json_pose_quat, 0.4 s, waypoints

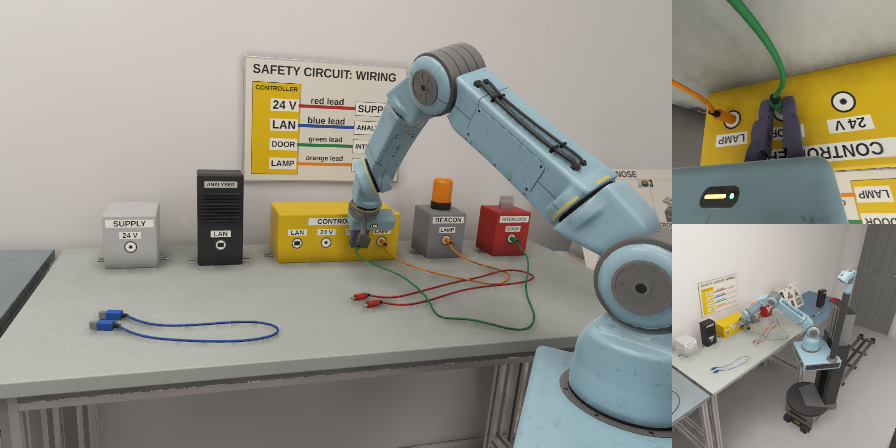R 618 -356 878, 29 -33 -90, 76 65 0, 11. Base. Camera 162 744 1230, 41 -88 -25, -90 -43 6
{"arm": {"position": [0.618, -0.356, 0.878], "rotation": [0.206, 0.408, 0.885, -0.093], "gripper": 0.011}, "base": [0.000, 0.000, 0.000]}

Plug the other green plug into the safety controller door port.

{"arm": {"position": [0.622, -0.363, 0.878], "rotation": [0.208, 0.407, 0.884, -0.093], "gripper": 0.000}}
